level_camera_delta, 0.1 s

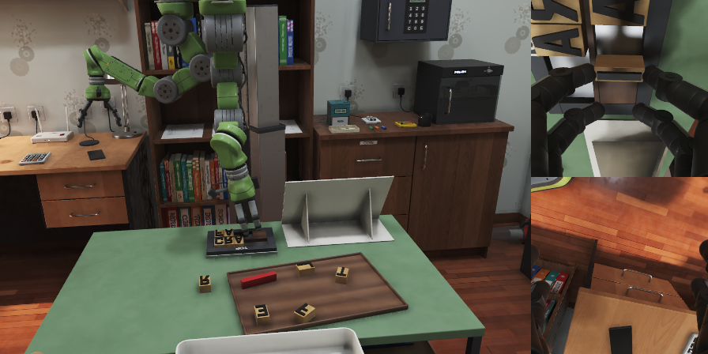R -666 413 1769, -4 99 -12, -91 -9 -40, 126, tips 18 -74 147, 18 74 147, -18 74 147, -18 -74 147. L -52 568 1155, 21 98 2, -8 0 100, 36, tips 18 25 147, 18 -27 147, -18 -21 146, -18 20 146. Base. Camera 619, -1 35 94, 100 2 0

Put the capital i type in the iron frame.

R500500500 L500505500500500500485t500496499i500506499m500499500r500499499
